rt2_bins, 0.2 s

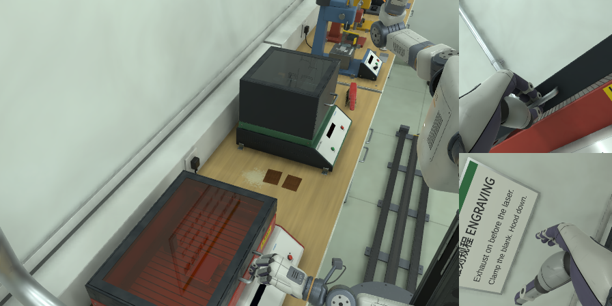R 434 -400 814, 90 41 16, 44 -88 -20, 96, tips 15 -12 123, 21 106 124, 4 106 125, -13 107 122, -28 104 102. L 529 347 191, 79 -16 -59, -58 12 -81, 0, tips 15 -44 122, 23 -53 124, 5 -50 124, -10 -43 56, -22 -42 51. Base. Camera 453 956 1078, 18 -75 -63, -97 -23 0

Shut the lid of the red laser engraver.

0 128 128 128 128 128 128 0 128 128 128 128 128 128 128 128 128 128 128 128 128 128 128 127 128 125 128 128 128 255 128 128 128 128 128 128 128 128 128 128 128 128 128 128 128 128 128 128
